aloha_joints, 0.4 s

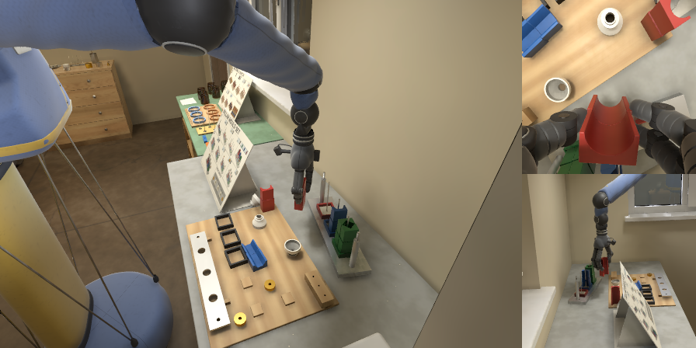R joints 94 42 -118 88 -65 3 85, 817 -350 916, -1 -1 -100, 62 79 -1, 43, tips 0 -33 176, 15 32 178, -15 32 178. Torso joints 846. Base. Camera 462 -1011 1471, 27 79 -54, 94 -34 -4
[1.636, 0.728, -2.067, 1.541, -1.129, 0.056, 1.477, 0.28, 0.000, -0.033, 0.176, 0.015, 0.032, 0.178, -0.015, 0.032, 0.178, 0.846, 0.000, 0.000, 0.000]

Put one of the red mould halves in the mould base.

[1.720, 0.643, -2.147, 1.462, -1.105, 0.165, 0.860, 0.18, 0.000, -0.020, 0.173, 0.015, 0.023, 0.176, -0.015, 0.020, 0.176, 0.846, 0.000, 0.000, 0.000]
